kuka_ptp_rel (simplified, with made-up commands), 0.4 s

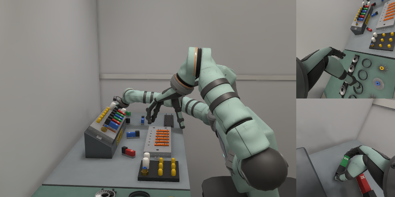R joints 85 79 -59 54 84 -66 96, 712 -581 44, 43 18 -89, 40 -92 0, 61, tips 12 3 105, 18 77 105, 4 78 105. L joints 126 107 -48 112 164 -120 61, 372 296 298, 0 0 -100, -88 48 0, 81, tips 13 10 103, 18 -89 104, 3 -90 105. Torso joints 122. Base. Camera 365 1084 549, 7 -97 -22, -100 -7 0

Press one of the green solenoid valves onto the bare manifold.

R: PTP_REL {A1 -5.47, A2 13.96, A3 3.91, A4 17.10, A5 11.91, A6 -0.93, A7 -11.42}
R: GRIP(46.8)
L: PTP_REL {A1 -0.09, A2 -0.03, A3 -0.06, A4 -0.06, A5 -0.12, A6 0.10, A7 -0.14}
